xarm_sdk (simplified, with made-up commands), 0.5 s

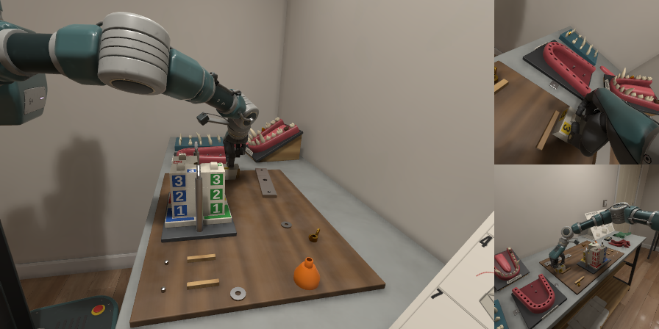R 607 -41 864, 0 0 -100, 17 98 0, 4, tips 18 32 106, 18 59 108, 6 44 72, -9 40 63, -21 39 57. Camera 378 -785 1151, 34 88 -34, 94 -35 5
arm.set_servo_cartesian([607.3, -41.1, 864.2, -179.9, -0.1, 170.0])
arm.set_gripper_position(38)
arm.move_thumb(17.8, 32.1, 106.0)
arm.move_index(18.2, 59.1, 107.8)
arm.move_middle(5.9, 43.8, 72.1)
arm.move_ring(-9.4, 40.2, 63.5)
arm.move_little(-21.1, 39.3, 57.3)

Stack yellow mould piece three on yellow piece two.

arm.set_servo_cartesian([603.9, -47.7, 896.0, -179.7, -0.3, 166.6])
arm.set_gripper_position(0)
arm.move_thumb(17.7, 38.2, 103.0)
arm.move_index(19.4, 50.1, 103.7)
arm.move_middle(6.0, 43.9, 67.4)
arm.move_ring(-10.0, 40.2, 59.2)
arm.move_little(-20.8, 39.8, 53.7)
